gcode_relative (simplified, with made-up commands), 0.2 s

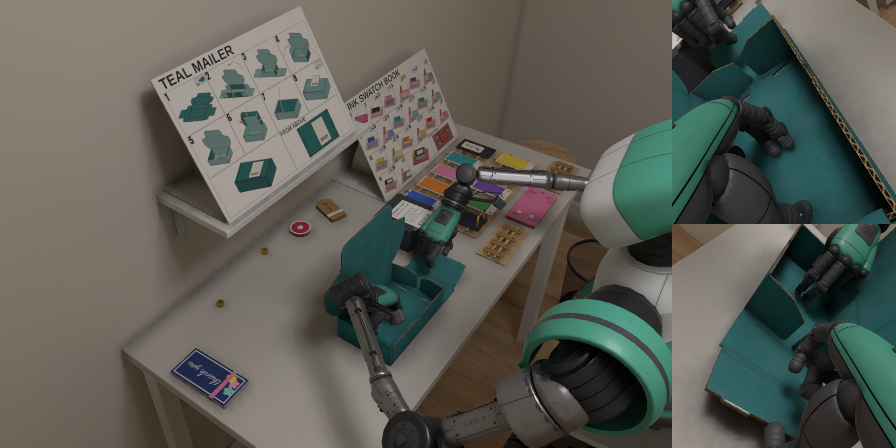R 484 -191 30, 0 14 -99, -1 99 14, 31, tips 16 14 108, 16 76 108, 6 44 75, -10 40 66, -21 39 60. L 483 51 17, 1 0 -100, 0 100 0, 49, tips 15 -14 124, 24 -77 125, 7 -78 125, -10 -40 66, -21 -39 60. Base. Camera -14 855 1112, 47 -60 -64, -80 -60 -1

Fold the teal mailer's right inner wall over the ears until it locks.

T1 G91 G1 X0.0 Y10.9 Z10.8 A0.0 B0.0 C0.0 S26.1
T1 M100 (thumb) -0.2 1.4 -0.1
T2 G91 G1 X0.0 Y0.0 Z0.0 A0.0 B0.0 C0.0 S33.8
T2 M100 (thumb) 0.4 -1.2 0.2
T2 M100 (index) 0.5 -1.1 0.3
